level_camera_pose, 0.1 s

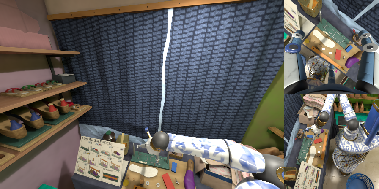R 54 542 443, -10 83 54, 99 12 0, 142, tips 0 -82 147, 71 41 147, -71 41 147. Base. Head -13 21. Camera 1633, 0 36 93, 100 0 0
R513636361490583554599512500142t500500500i500500500m500500500 B500500500 E500500

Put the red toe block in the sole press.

R515637361490585552599512501142t500503500i497498500m503498500
